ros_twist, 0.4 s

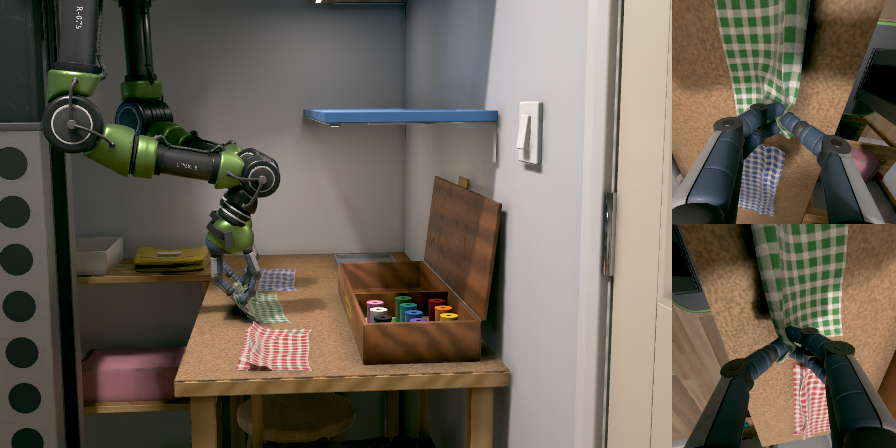R 306 -178 50, 12 0 -99, 99 0 12, 0, tips 0 -1 145, 12 8 147, -12 10 146. L 301 8 49, 13 0 -99, -99 0 -13, 0, tips 0 5 146, 12 -8 147, -12 -10 146. Base. Camera 364 -1769 410, 8 99 -14, 100 -8 -1

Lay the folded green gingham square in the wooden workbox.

right_twist: {linear: {x: 0.055, y: -0.013, z: 0.063}, angular: {x: 0.00, y: -0.37, z: 0.00}}
right_gripper: {position: 0.000}
right_thumb: {thumb_x: 0.000, thumb_y: 0.000, thumb_z: 0.000}
right_index: {index_x: 0.000, index_y: 0.000, index_z: 0.000}
right_middle: {middle_x: 0.000, middle_y: 0.000, middle_z: 0.000}
left_twist: {linear: {x: 0.059, y: -0.014, z: 0.061}, angular: {x: 0.00, y: -0.37, z: 0.00}}
left_gripper: {position: 0.000}
left_thumb: {thumb_x: 0.000, thumb_y: 0.000, thumb_z: 0.000}
left_index: {index_x: 0.000, index_y: 0.000, index_z: 0.000}
left_middle: {middle_x: 0.000, middle_y: 0.000, middle_z: 0.000}
cmd_vel: {linear: {x: 0.000, y: 0.000}, angular: {z: 0.000}}
